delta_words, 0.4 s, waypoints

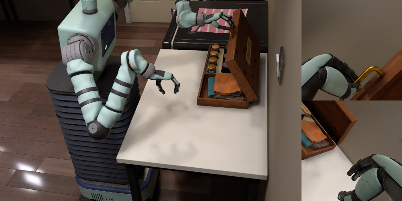R -16 895 1169, 18 98 -1, 98 -18 -7, 35, tips 12 16 104, 18 63 105, 3 63 105. L 271 811 1487, 78 59 -20, -57 81 15, 5, tips 13 -32 103, 17 -48 105, 3 -49 105. Base. Camera 1087, -6 62 78, 100 10 0

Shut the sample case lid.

R right 1 close 1t500500500i500499500m500499500 L left 11 down 8 away 3 tipaway 0 close 5t501488496i500508497m501505498 B500500500
